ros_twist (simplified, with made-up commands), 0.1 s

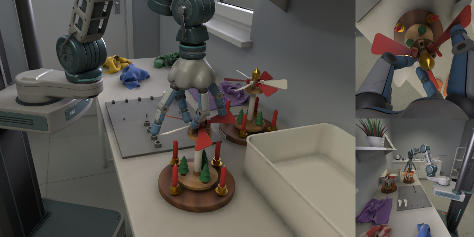R 594 -182 217, 2 1 -100, 66 -75 1, 13, tips 0 -15 157, 97 0 156, 0 16 157, -98 0 156. Base. Camera 683 -854 563, -16 88 -45, 98 19 3

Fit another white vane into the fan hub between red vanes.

twist: {linear: {x: -0.094, y: 0.059, z: 0.094}, angular: {x: 0.00, y: -0.01, z: 0.17}}
gripper: {position: 0.020}
thumb: {thumb_x: 0.000, thumb_y: 0.000, thumb_z: 0.000}
index: {index_x: 0.053, index_y: 0.000, index_z: -0.032}
middle: {middle_x: 0.000, middle_y: 0.000, middle_z: 0.000}
ring: {ring_x: -0.061, ring_y: 0.000, ring_z: -0.031}
cmd_vel: {linear: {x: 0.000, y: 0.000}, angular: {z: 0.00}}
